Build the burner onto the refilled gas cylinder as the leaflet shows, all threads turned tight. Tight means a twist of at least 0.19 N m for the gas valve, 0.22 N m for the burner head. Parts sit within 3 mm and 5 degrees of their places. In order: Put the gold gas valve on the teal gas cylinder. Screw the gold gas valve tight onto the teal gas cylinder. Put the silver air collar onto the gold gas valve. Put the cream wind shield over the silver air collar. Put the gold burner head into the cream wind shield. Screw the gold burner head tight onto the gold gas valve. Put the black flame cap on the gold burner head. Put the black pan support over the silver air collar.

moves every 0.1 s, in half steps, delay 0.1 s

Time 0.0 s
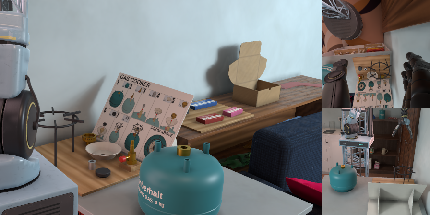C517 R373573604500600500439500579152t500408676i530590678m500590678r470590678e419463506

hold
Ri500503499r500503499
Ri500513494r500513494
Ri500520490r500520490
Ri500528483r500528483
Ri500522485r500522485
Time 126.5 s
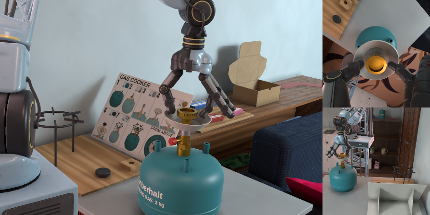C517 R523597562500600500600500492068t500453676i530622659m500544678r470621660e426475529

R500500500500400500500e531476459
R502500499500402500500r500503497
R498500501500402500500
R500498500500402500500r500503497e525482464
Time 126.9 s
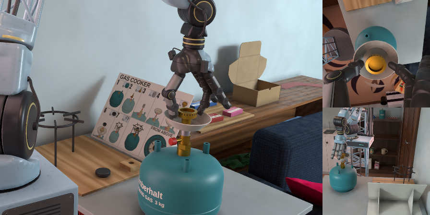C517 R523598562500600500580500561068t500453676i530622659m500544678r470619662e433470520

R500500500500404500500r500503497
R497500500500404500500r500503497
R499500498500404500500r500503497e521488472
R499498498502406499500r500504497
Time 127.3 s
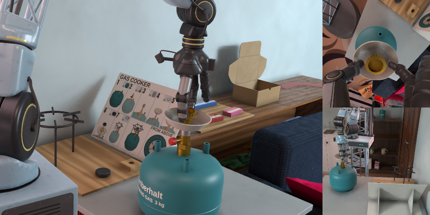C517 R523598562499600500530500595068t500453676i530622659m500544678r470617663e439467513

R498500501500406500500
R500500500500406500500
R502500499500406500500r500505496e515496480
R499500498500408500500r500505496
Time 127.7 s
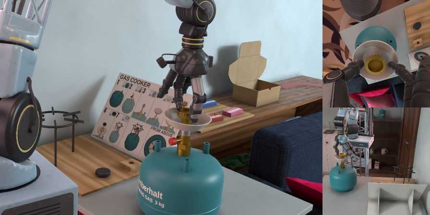C517 R523598562500600500454500589068t500453676i530622659m500544678r470620662e443465508

R497500500500408500500r500504496
R502498499500408500500
R502500499502408499500r500503497e513494484
R500500500502408499500r500503497
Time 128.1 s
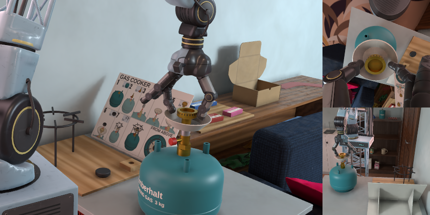C517 R523598562499600500409499541068t500453676i530622659m500544678r470622660e447464504

R497502500500410500500
R500502497499416498500
R502502499500428500500
R500500500500450500500r500503497
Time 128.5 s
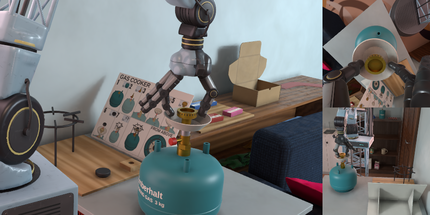C517 R523598562500600500403500477068t500453676i530622659m500544678r470621661e449463500

R500500500500476500500
hold
R500500500500500500500r500503497
hold
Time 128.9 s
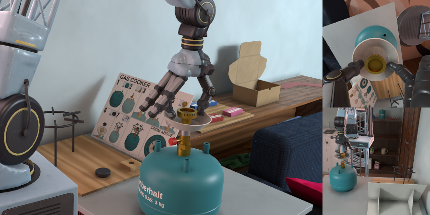C517 R523598562500600500411500455068t500453676i530622659m500544678r470620662e451463499

Rt500503500i500503497m500497500r500505495
Rt500505500m500495500
Rm500495500
Rt500505500m500495500
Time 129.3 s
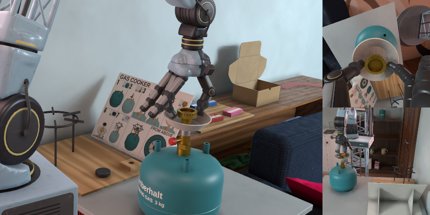C517 R523598562500600500411500455064t500455676i530621660m500542678r470619662e451463499

Rt500505500m500495500
Rt500505500m500495500
Rt500499500m500495500
Rt500502500m500497500
Rt500508498i500501499m500489497r500504497
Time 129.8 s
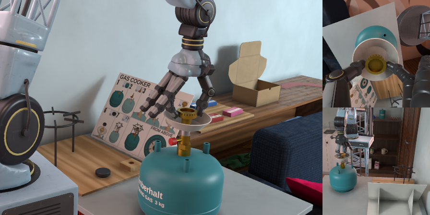C517 R523598562500600500411500455054t500459676i530621660m500536679r470619662e451463499

Rt500514497i500497502m500482495r500499500
R500500500500510500500t500516496i500494505m500478493r500495504
R500500500500532500500i500493505r500492506e489502509
R500500500500556500500t500516497i500495504m500478494r500492506
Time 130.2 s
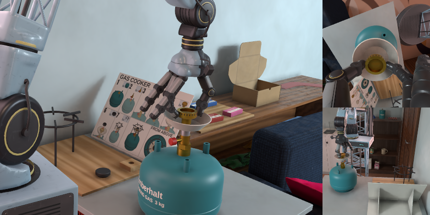C517 R523598562500600500408500460051t500460675i530614666m500535678r470617664e451463500

R500498500500576500500i500496503r500492505
R500498500500588500500i500499501r500492505
R500500500500592500500r500492505
R500500500500592500500r500492505e482504520
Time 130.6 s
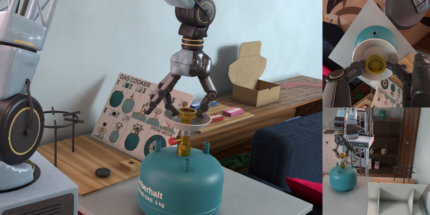C517 R523598562500600500401500515051t500461676i530609670m500535678r470607670e448464502

R499500498501592502500
R499500498501592502500
R499500498500592500500e482504520
R500500500500592500500
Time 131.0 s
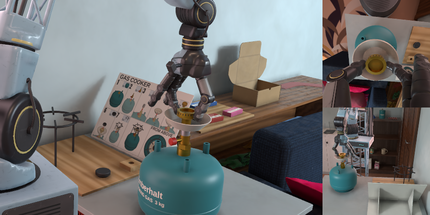C517 R523598562500600500431500573051t500461676i530609670m500535678r470600674e445464506

R500500500500594500500
R499500498501596502500e479508525
R499500498501596502500
R500500500500594500500
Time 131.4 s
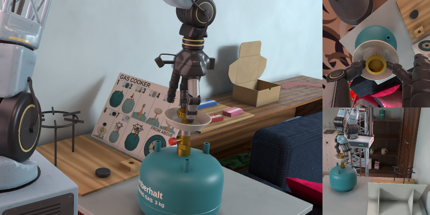C517 R523598562500600500484500599051t500461676i530609670m500535678r470600675e441466510

R500500500500594500500e477512529
R500500500500596500500
R500500500501596502500e473516533
R500500500501598502500
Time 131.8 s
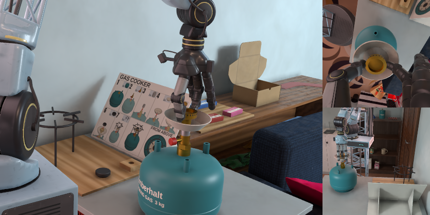C517 R523598562500600500558500581051t500461676i530609670m500535678r470600675e436468516

R499500498500600500500
R499500498500600500500e467520542
R500500500500598500500
R500498500500600500500
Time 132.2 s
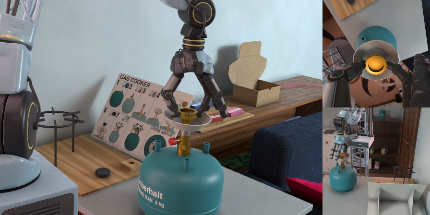C517 R523598562500600500597500523051t500461676i530609670m500535678r470600675e430472524

R500498500500602500500e464534548
R500500500500604500500
R500498500500604500500e463544556
R500498500500604500500
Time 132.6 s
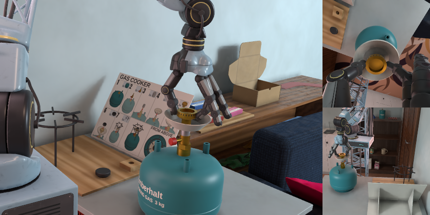C517 R523598562500600500587500451051t500461676i530609670m500535678r470600675e423479534

R500500500500602500500
R500498500500600500500e471550553
R500498500500598500500
R500500500500598500500e474556550
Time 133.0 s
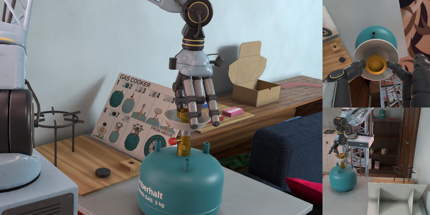C517 R523598562500600500531500405051t500462676i530609670m500535678r470600675e416489545

R500498500501598502500
R500498500501596502500e480556545
R500500500500596500500
R498498501500596500500
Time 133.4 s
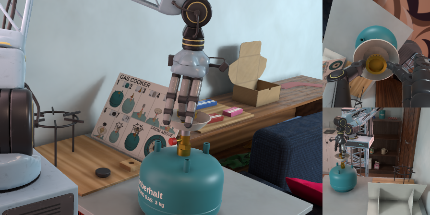C517 R523598562500600500462500407051t500462676i530609670m500536678r470600675e412500555

R500498500500594500500e488554539
R500498500500592500500
R498498501500592500500e491554533
R500498500503580500500
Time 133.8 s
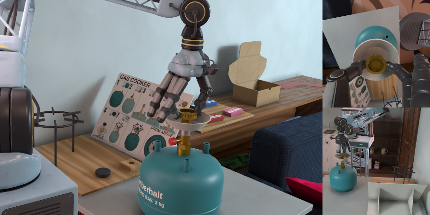C517 R523599562500600500412500452051t500462676i530609670m500535678r470600675e409512564

R500498500501564502500e499538521
R500498500500540500500
hold
hold
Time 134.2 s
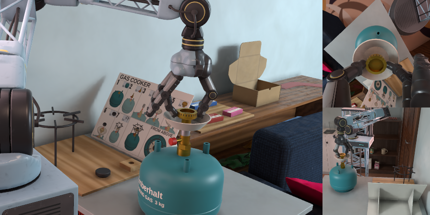C517 R523599562500600500400500490051t500461676i530609670m500535678r470600675e408520568

hold
R500498500500500500500t500510498m500484496
R502496499t500502499m500496499
Rt500499500m500501500
R502496499500496500500
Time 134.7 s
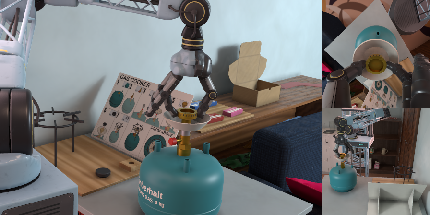C517 R523599562500600500400500490052t500461676i530609670m500536678r470600675e408520568

R499498498500476500500t500499500
R499500498500452500500t500499500m500501500
R500498497500430500500t500496500m500503500e502460477
R502498499500416500500t500492500i500507495m500508500r500510494
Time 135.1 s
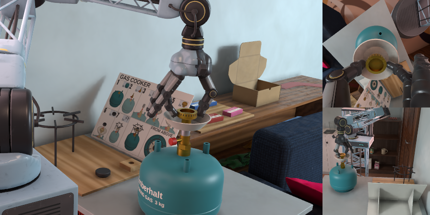C517 R523598562500600500404500474055t500459676i530609670m500538678r470600675e409517566

R500500500500408500500i500508494r500514491
R502498499500406500500t500497500m500504500r500514491e508446465
R500498497500406500500i500505496r500513491
R500500500499406498500i500505496r500511491
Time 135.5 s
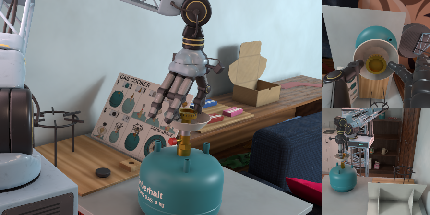C517 R523598562499600500438500421069t500453676i530614666m500544678r470612667e411506560

R500500500500404500500r500508493e513446459
R502498499500404500500i500505496
R502500499500402500500i500505496
R502498499502400499500i500505496r500505496e521448449
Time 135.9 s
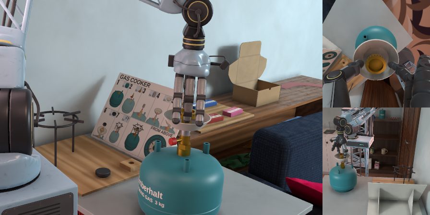C517 R524598562499600500503500400068t500453676i530617663m500544678r470620661e414495551

R502498499502400499500i500505495
R500500500499402498500i500504496
R500500500499402498500i500504496
R500498500500400500500i500503497e529458450
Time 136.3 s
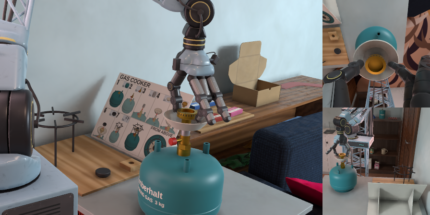C517 R524598562500600500569500427068t500453676i530621661m500544678r470624657e420484540

R500498500500400500500
R500500500500398500500
R500500500500398500500i500503497e535466451
R502498499500398500500i500503497
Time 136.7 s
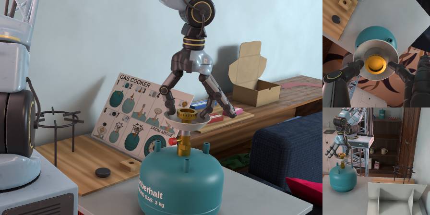C517 R524598562500600500598500482068t500453676i530619662m500544678r470625657e427475529

R498500501500400500500i500503497e528476459
R500500500500402500500i500503497
R500500500500402500500i500503497
R500498500500402500500e525482464
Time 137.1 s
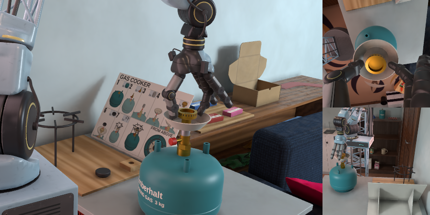C517 R524598562500600500580500561068t500453676i530617664m500544678r470625657e433470521

R499498498500404500500i500505496
R497500500500404500500i500506495
R500500500500404500500
R500500500502406499500i500505496e518490475
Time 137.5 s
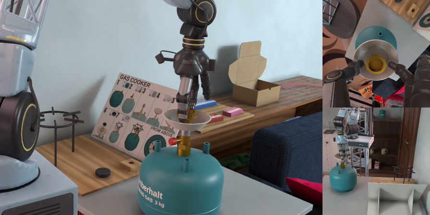C517 R523598562500600500521500598068t500453676i530618663m500544678r470625657e439467513

R498500501502406499500i500505496
R497500500500406500500i500505496
R502498499500406500500i500503497
R502500499500408500500e514496483
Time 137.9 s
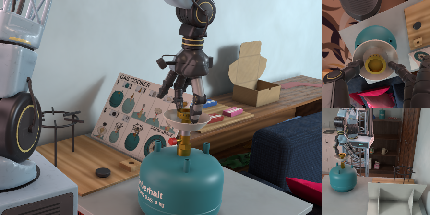C517 R523598562500600500462500592068t500453676i530622659m500544678r470625657e443465508

R500500500499408498500
R497500500499408498500
R499498498500408500500
R500500497500410500500
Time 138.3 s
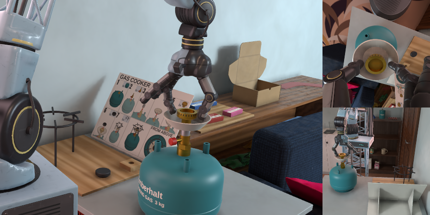C517 R523598562500600500409500541068t500453676i530624657m500544678r470625657e446464504

R500502500500410500500e514498489
R500502500500414500500
R500502500500428500500
R502502499500450500500
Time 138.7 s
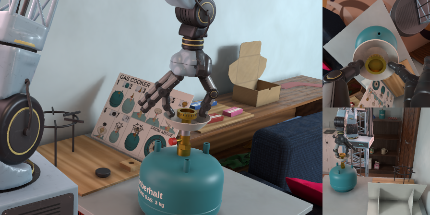C517 R523598562500600500403500477068t500453676i530625657m500544678r470625657e449463501

R500500500500476500500
hold
R499500498500500500500
hold
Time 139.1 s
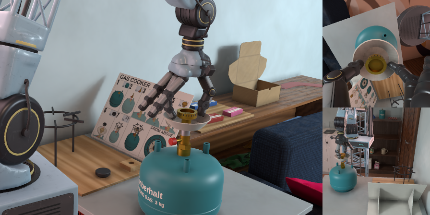C517 R523598562500600500411500455068t500453676i530625657m500544678r470625657e451463500

hold
Rt500503500m500497500
Rt500505500m500495500
Rt500505500m500495500
Rt500505500m500494500
Rt500505500m500494500
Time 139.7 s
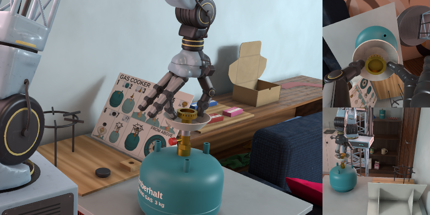C517 R523598562500600500411500455061t500457676i530625657m500541678r470625657e451463500

Rt500505500m500494500
Rt500500499m500494500
Rt500505499i500499501m500492498r500499501
Rt500511497i500493506m500484495r500495504
Rt500518496m500476492r500493506
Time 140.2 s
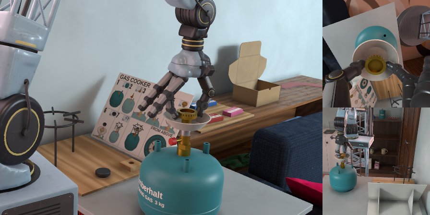C517 R523599562500600500411500455053t500459676i530624657m500535678r470624657e451463500

R501498502500510500500i500492506r500493506
R501498502500532500500t500517496i500492506m500476493r500492506
R500498500500558500500i500492506r500492506
R500498500500576500500i500492505r500492506e484502515
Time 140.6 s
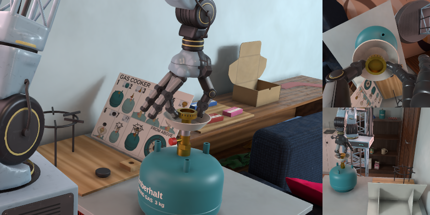C517 R523599562500600500405500469051t500460676i530614665m500535678r470615665e451463500

R501498502500588500500i500492505r500492505
R501498502500592500500i500492505r500492505
R501498502500592500500i500492505r500495503
R501498502500592500500i500492505r500494503e481504518
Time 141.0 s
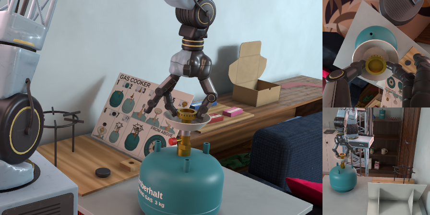C517 R523599562500600500405500531051t500461676i530605671m500535678r470606671e448464503

R501498502500592500500
R503498500502594499500
R503498500502594499500i500499500r500496502e481506521
R502498499500594500500r500495502
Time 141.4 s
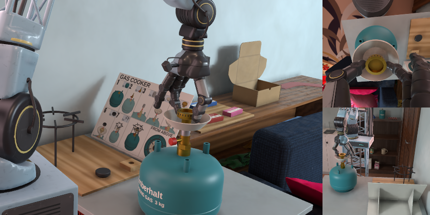C517 R523599562500600500445500584051t500461675i530598675m500535678r470600674e444465507

R503498500500596500500
R503498500500596500500i500498501r500496501e479510528
R502498499500596500500
R502498499500596500500
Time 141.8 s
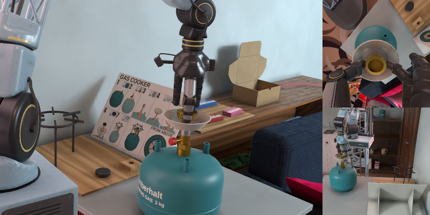C517 R523599562500600500511500599051t500461675i530597676m500535678r470595676e440467512

R503498497500598500500e474514532
R503498497500598500500
R502498499500600500500e470518540
R503498497501600502500
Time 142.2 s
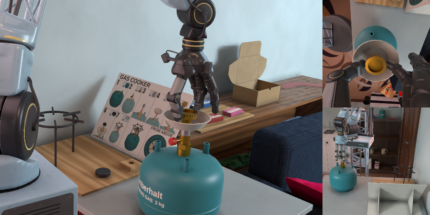C517 R523599562500600500573500568051t500461675i530596676m500535678r470594676e435469519

R503498497500600500500e469524544
R503498497500600500500
R500498497500600500500e464532548
R500498497500602500500
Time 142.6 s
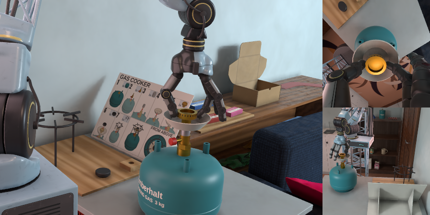C517 R524599562500600500600500502051t500460676i530596676m500535678r470594676e429474527

R500498497500604500500
R500498497500604500500e466544556
R500498497500602500500
R500498500500600500500
